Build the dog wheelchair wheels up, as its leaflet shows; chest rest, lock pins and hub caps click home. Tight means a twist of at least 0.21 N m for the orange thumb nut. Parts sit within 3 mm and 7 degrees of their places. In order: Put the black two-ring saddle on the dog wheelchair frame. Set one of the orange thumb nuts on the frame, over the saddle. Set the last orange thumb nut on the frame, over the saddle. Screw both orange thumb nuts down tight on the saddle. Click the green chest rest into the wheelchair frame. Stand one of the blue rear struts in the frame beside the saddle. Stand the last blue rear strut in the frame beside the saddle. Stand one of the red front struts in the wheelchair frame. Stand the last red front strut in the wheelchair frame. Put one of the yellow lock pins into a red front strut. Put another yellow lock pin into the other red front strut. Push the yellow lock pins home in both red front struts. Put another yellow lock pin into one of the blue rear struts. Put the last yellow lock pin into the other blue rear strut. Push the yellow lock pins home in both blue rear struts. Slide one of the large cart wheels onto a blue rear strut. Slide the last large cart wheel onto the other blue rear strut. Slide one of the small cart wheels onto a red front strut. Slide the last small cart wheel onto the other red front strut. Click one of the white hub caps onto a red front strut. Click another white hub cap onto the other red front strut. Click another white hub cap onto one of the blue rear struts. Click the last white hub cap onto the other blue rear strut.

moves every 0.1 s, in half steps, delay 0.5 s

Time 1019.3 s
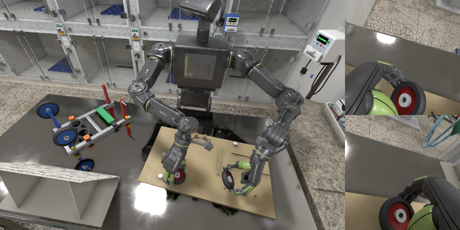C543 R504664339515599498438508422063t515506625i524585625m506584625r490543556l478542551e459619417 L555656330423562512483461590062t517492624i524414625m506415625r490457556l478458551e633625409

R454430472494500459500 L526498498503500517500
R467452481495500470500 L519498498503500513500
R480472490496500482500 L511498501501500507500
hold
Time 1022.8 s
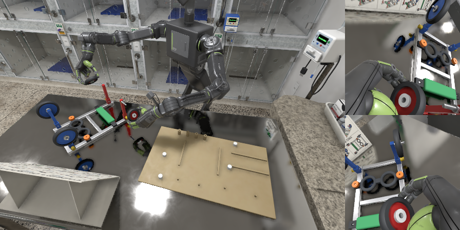C543 R388632459550570449414535464063t515506625i524585625m506584625r490543556l478542551e412614561 L452655412436538566549454574062t515492624i524414625m506415625r490457556l478458551e561631440

hold
hold
R498492513494500495500t502519499i499493500 L500494504503500504500
R495488527485500486500 L498488508507500508500
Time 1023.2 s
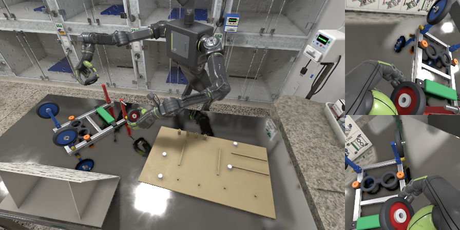C543 R388632459550570449414535464063t515506625i524585625m506584625r490543556l478542551e412614562 L452654413436539566549454574062t515492624i524414625m506415625r490457556l478458551e561631440

R490496546474500476500 L495484511512500513500
R483512563467500468500 L489482512517500515500
R483534572462500460500 L485484517520500519500
R490552569458498459500 L484482519521500520500
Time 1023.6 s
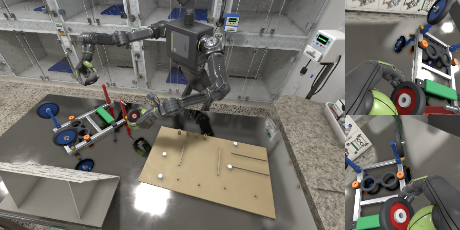C543 R388632459550570449414536464063t515506625i524585625m506584625r490543556l478542551e412615563 L452654412436538566549454574062t515492624i524414625m506415625r490457556l478458551e561631440

R500564554459498461500t499519499 L486484518521500520500
R508564538464500466500 L487486516518500518500
R513550518473500473500 L489492512513500514500
R515532505482500482500 L494496508509500509500
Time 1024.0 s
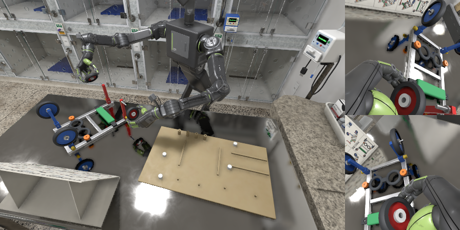C543 R386632469562547437422544456063t516506625i524585626m506584625r490543556l478542551e409628578 L450651414432524570554452569062t515492624i524414625m506415625r490457556l478458551e560635441

R512514499489500490500 L497496505506500505500
hold
hold
hold
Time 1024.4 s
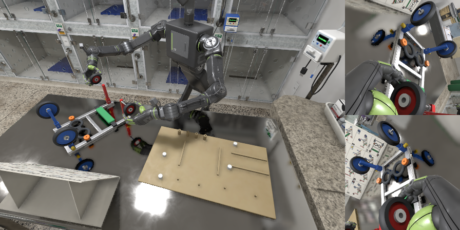C543 R386644479570508429435550442063t515506625i524585626m506584625r490543556l478542551e415646588 L446648418430504572561450562062t515492624i524414625m506415625r490457556l478458551e558640443

hold
hold
hold
hold
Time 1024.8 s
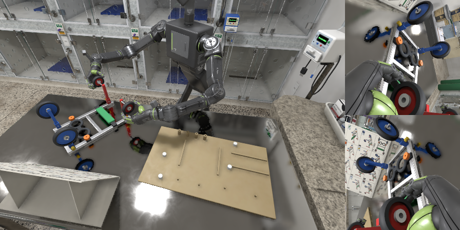C543 R388647479570499429439550439063t515506625i524585626m506584625r490543556l478542551e417649588 L445647419430499572562450560062t515492624i524414625m506415625r490457556l478458551e558641444

R503496499
R504496497 L500496504
R505496496502500501500 L499496506498500499500
R505496494501498503500 L495494509
R508496493501498503500 L495494509498502499500
R508496493502498501500 L495496509
R508496493 L495496509
R508498493 L495496511
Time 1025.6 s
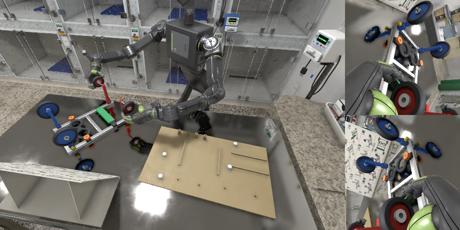C543 R388647478570500429439550439063t515506625i524585626m506584625r490543556l478542551e417649587 L445647419430500572562450560062t515492624i524414625m506415625r490457556l478458551e558641443

R510498494 L495496511
R510496494 L495498511
R509498496 L493498510
R509498496 L493498510
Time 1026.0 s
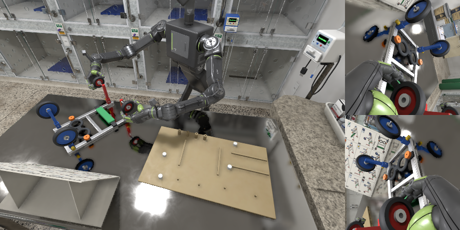C543 R390647476571501430439550439063t515506625i524585626m506584625r490543556l478542551e417648585 L444646421431501572562450560062t515492624i524414625m506415625r490457556l478458551e557641443

R510498494e496494498 L495496509
R510496494500502500500e496494498 L495496509
R509496496 L495498509
R509498496 L495498511
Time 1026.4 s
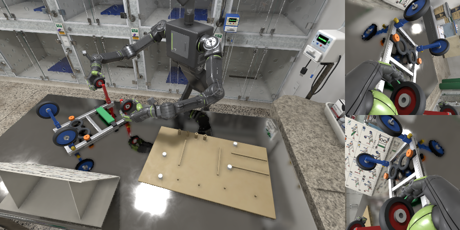C543 R391647474571501430439550439063t515506625i524585626m506584625r490543556l478542551e417648585 L442647422431501572562450560062t515492624i524414625m506415625r490457556l478458551e556641444

R510498494 L495498509
R510496494 L494498508500498500500
R510496494499502502500 L493498510
R509498496 L495498511
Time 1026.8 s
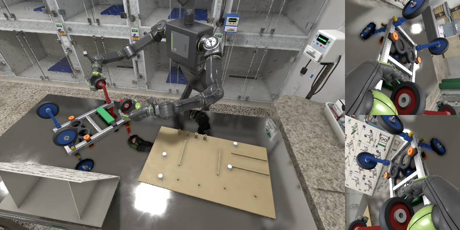C543 R393647473571501430438550439063t515506625i524585626m506584625r490543556l478542551e417648585 L441646424431501572562450560062t515492624i524414625m506415625r490457556l478458551e555641444

R509498496 L495498509
R508498497 L496498507
R505498498
hold
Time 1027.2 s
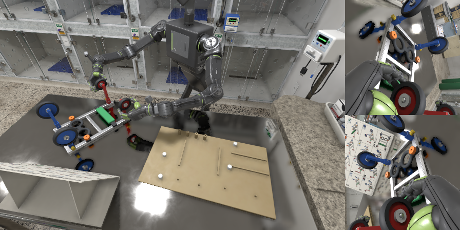C543 R395647471570502429438550439063t515506625i524585626m506584625r490543556l478542551e417648584 L439646426431501572562450560062t515492624i524414625m506415625r490457556l478458551e555641444

hold
hold
hold
Rt500510500i500496500m500494499 Lt500489500i499506500m500505500
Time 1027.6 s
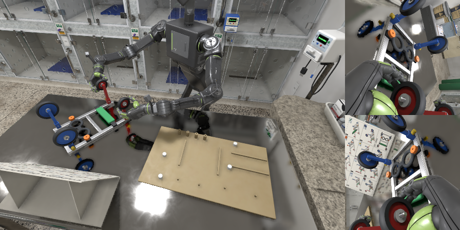C543 R396647470570502429438549440063t515506625i524585626m506584625r490543556l478542551e417649584 L438646427431501572562450560062t515492624i524414625m506415625r490457556l478458551e555641444

Rt499500500i500499500m500499500 Lt499500500i500500501m500501500
R501498503t500498500i500502500m500502500 Lt500502500i500498500m500498500
Rt500497500i500505500m500504500 Lt500503500i500496500m500496500
Rt500490500i500513500m500514500r500499502l500499501 Lt500509500i500490500m500489500r500501502l500501501
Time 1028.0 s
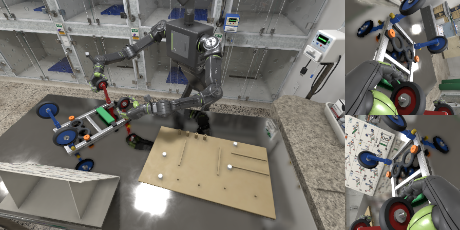C543 R396647470570502429438549440063t515506625i524585626m506584625r490543556l478542551e417649584 L438646427431501572562450560062t515492624i524414625m506415625r490457556l478458551e555641444

Rt500488499i500513500m500515500r500496504l501498505 Lt500513500i500487500m500487500r500500504l501503503
Rt500494499m500510500r500499505l500499503 Lt500509500r500501504l500501504
Rr500499503l501498503 Li500497500r500501503l500501503
Rr500501504l501498503 Lr500503504l501501505
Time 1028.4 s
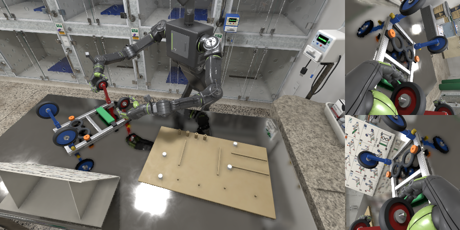C543 R396647470570502429438549440068t515503625i524586626m506586625r490543556l478542551e417649584 L438647427431501572562450560067t515495624i524413626m506413625r490457556l478458551e554641444

Lr500502504
R499496506r500501503l500500502 L505498498l501500504
R495496509r500500502l500500502 L510498494r500500502
R491498513 L514496489r500500502
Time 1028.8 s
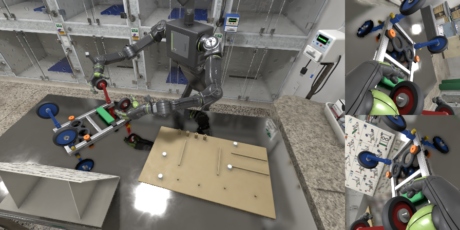C543 R396647470570502429438549440092t515493624i524600626m507600625r490541560l478540555e417649584 L438647427431501572562450560092t515507624i524399625m506400625r490458560l478460554e554642444

R485498521r500499501l500500501 L519496485
R478492525504500502500r500499501 L525498481496500498500
R477484527507500508500 L528498481492500494500e513482491
R486468518516500517500 L530496486483502485500
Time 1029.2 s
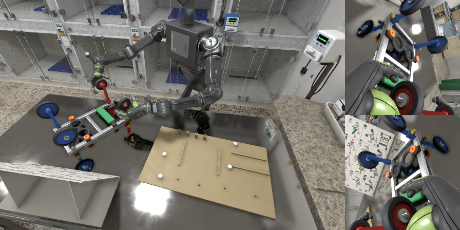C543 R395647470570502429438549440092t515494624i524600626m507601625r490542564l479539558e417649584 L438647426431501572562450560092t515507625i524400626m506400625r490460565l479461559e555642444

R498450504527498527500 L534494495471502474500
R514440487536498536500 L537496503461502467500
R529436470539498542500 L536498509456504462500
R538438461541498543500 L535500515457504460500
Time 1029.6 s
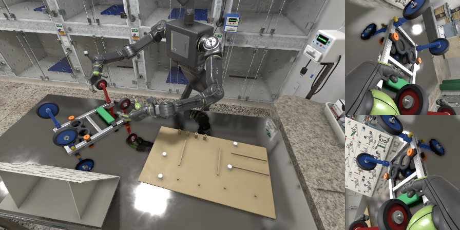C543 R391646475570505429436550441092t515494624i524600626m507601625r490540566l479539559e416647587 L443647422430504572561450562092t515507625i524400626m506400625r490460566l479461560e558640443

R540444457540498541500 L531502518458502463500
R535454462532498534500 L525502517464502468500
R526468475521500524500 L516500513475502478500
R515482488512500515500 L509498509484502487500
